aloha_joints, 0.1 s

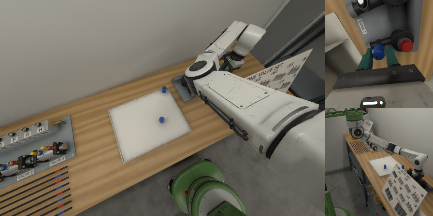R joints 4 54 74 71 -51 -92 31, 715 -381 89, 0 0 -100, 98 -19 0, 38. Torso joints 594. Base. Head -28 68. Camera 493 168 629, 33 -18 -93, -47 -88 0
[0.074, 0.950, 1.289, 1.247, -0.897, -1.597, 0.537, 0.40, 0.594, 0.000, 0.000, 0.000, -0.490, 1.187]

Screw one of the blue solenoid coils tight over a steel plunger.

[0.085, 0.913, 1.225, 1.255, -0.840, -1.634, 0.066, 0.40, 0.593, 0.000, 0.000, 0.000, -0.490, 1.185]
